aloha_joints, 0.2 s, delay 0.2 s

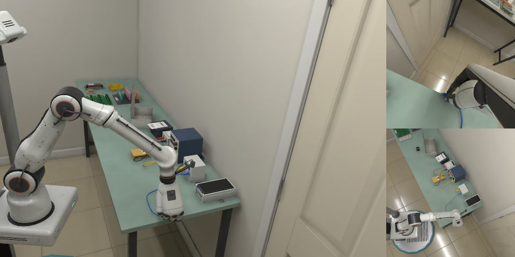R joints -8 25 102 -30 55 77, 636 74 24, -6 43 -90, 29 -86 -42, 0, tips 23 65 176, 24 86 179, 9 64 89, -14 61 80, -31 59 73. Torso joints 459. Base. Camera 654 -966 962, 3 90 -44, 100 1 9
[-0.136, 0.437, 1.786, -0.520, 0.965, 1.336, 0.00, 0.023, 0.065, 0.176, 0.024, 0.086, 0.179, 0.009, 0.064, 0.089, -0.014, 0.061, 0.080, -0.031, 0.059, 0.073, 0.459, 0.000, 0.000, 0.000]

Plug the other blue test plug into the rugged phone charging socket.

[-0.138, 0.443, 1.789, -0.519, 0.959, 1.343, 0.00, 0.024, 0.086, 0.167, 0.026, 0.063, 0.170, 0.009, 0.064, 0.089, -0.014, 0.062, 0.079, -0.031, 0.060, 0.072, 0.459, 0.000, 0.000, 0.000]
